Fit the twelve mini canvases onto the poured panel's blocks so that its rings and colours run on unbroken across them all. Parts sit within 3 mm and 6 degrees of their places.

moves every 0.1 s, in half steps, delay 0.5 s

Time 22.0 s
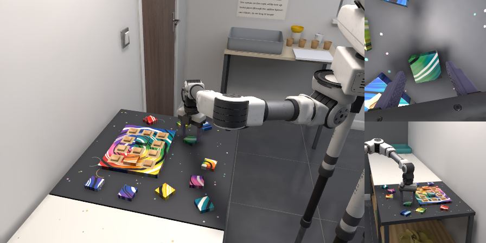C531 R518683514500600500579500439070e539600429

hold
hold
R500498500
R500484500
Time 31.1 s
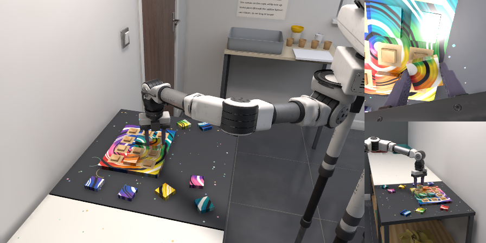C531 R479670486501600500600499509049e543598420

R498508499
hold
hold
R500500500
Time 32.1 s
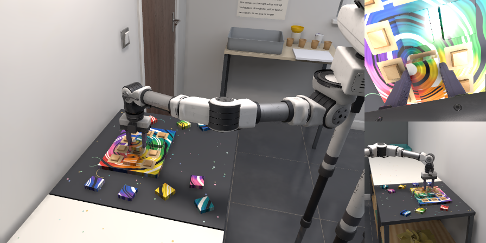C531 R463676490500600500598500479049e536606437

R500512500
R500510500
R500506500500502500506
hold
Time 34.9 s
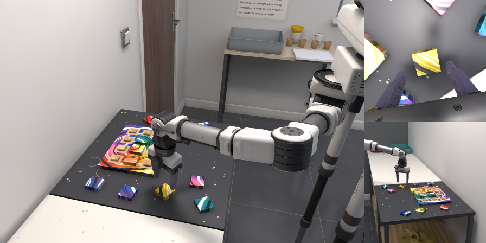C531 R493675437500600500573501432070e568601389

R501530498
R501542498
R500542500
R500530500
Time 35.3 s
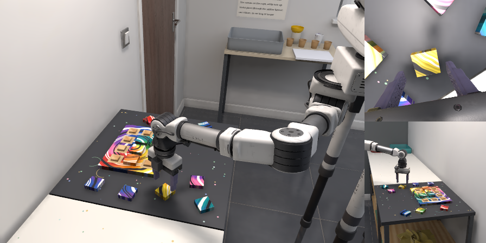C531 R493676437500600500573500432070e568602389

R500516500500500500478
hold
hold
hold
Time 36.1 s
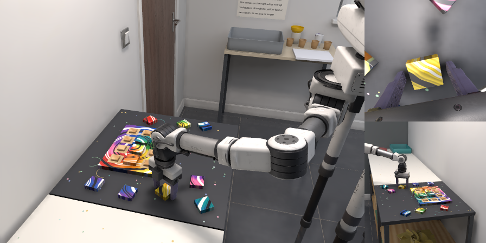C531 R493686437500600500573500432063e567606389

R500468500
R496450507500488500500
R492440516500470500500
R483446532498444499500
R476458546498420499500
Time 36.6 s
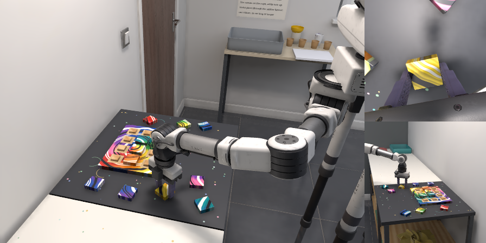C531 R493685437500600500573500432049e567606389

R472476555500402500500
R470488559502396501500
R470496559500392500500
R470500559500392500500
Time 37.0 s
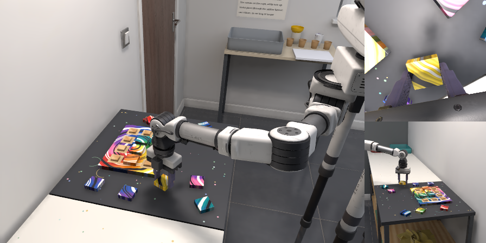C531 R492675439500600500583500444049e567601389

R470500559500392500500
R470500559500394500500
R471506557500398500500
R473512552499406502500
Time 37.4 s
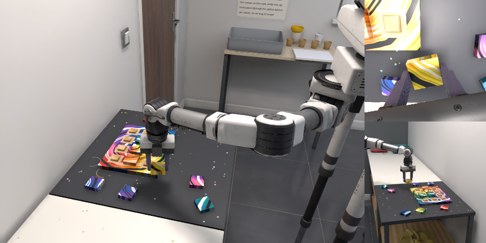C531 R486670451500600500599500511049e559597397

R481518537500430500500
R488520523500456500500
R494518511500478500500
R498514504
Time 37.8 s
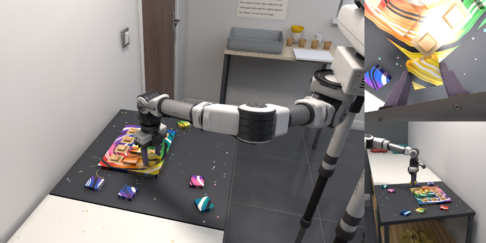C531 R479670463501600500563500578049e551595408

R500508500
hold
hold
hold
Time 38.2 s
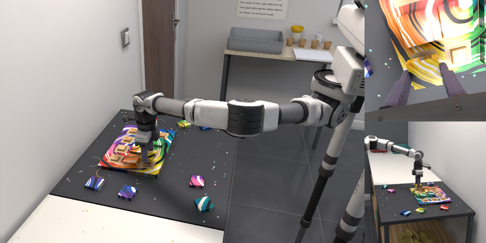C531 R476674470501600500523500597049e546596416

R502510501
R503520499
R503522499
R500518500
R500514500
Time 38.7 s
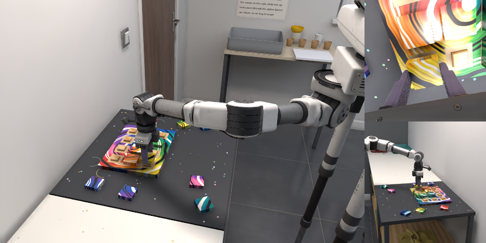C531 R475675470501600500521500598049e545597416

R500512500
R500508500
R500506500499500502506
hold
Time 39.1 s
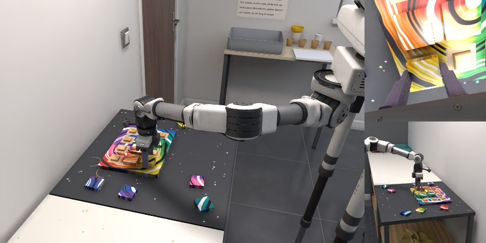C531 R476679470501600500522500598049e545599416

hold
hold
R500498500
R500478500
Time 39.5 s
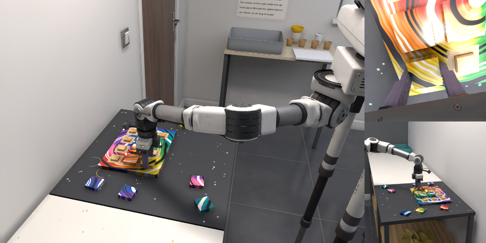C531 R476681470500600500522500598049e545600416

R503460499
R512458490500496500500
R523466478500492500515
R544476455501484498500
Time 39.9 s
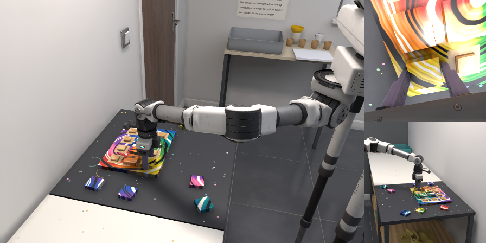C531 R476681470500600499522501598055e545600416

R565482435501478498500
R579490421500472500500e573476416
R583494417500470500500e580476420
R586500416500470500500
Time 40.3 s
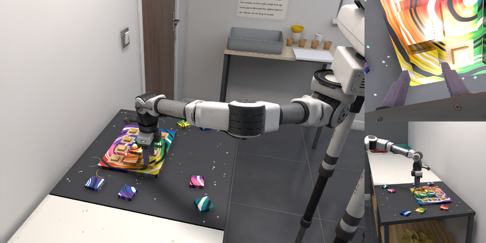C531 R478674469500600499520501598055e546596415

R586500416500472500500
R587500414501472498500
R584500415501470498500
R582506419499472497500e598500445
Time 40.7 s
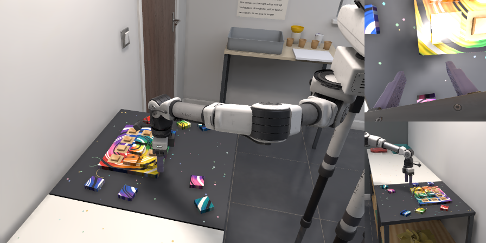C531 R492671455500600500503500600070e557591401

R576510427498474499500e591522450
R555518445500482500500
R534520466500488500500
R515518485
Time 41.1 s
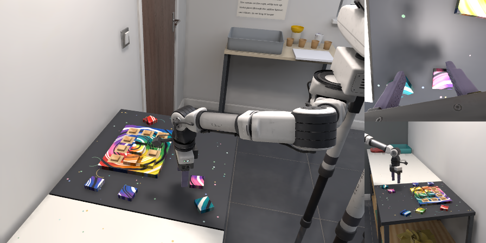C531 R510671437500600500482500598070e577585387

R505514496
R500508500
hold
hold
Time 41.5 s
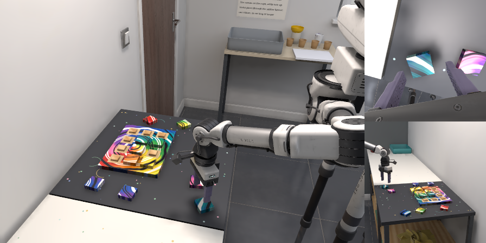C531 R524674424499600500466500594070e596587377

hold
R503516499
R505532498
R504542500
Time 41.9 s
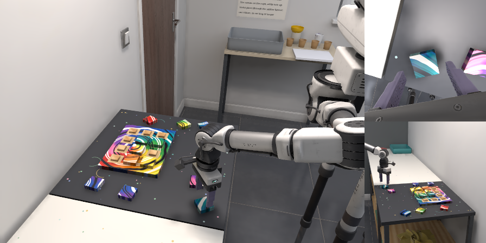C531 R525676423500600500464500593070e598588376

R500542500
R498530499
R500518500500500500478
hold
hold
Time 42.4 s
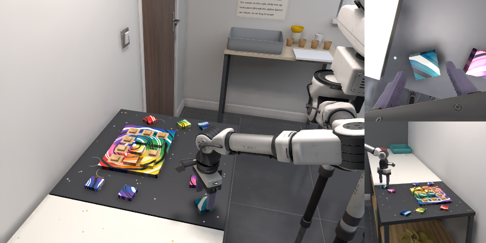C531 R526679423500600500464500593070e597589376

hold
hold
hold
R500498500
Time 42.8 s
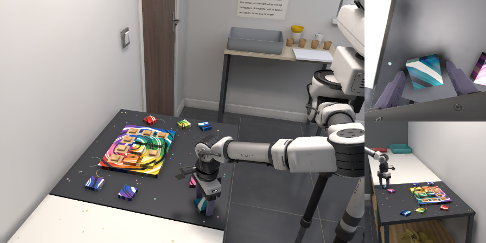C531 R526686423500600500465500594070e596593376

R500484500
R499468502
R494450515500508500500
R487440534501522498500
